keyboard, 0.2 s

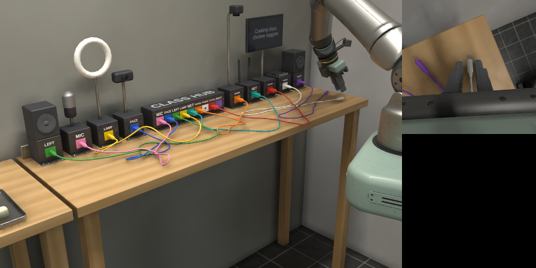R 511 446 1651, 44 88 18, 38 0 -92, 19. Camera 497, -1 35 94, 100 3 0

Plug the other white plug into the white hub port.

> f6
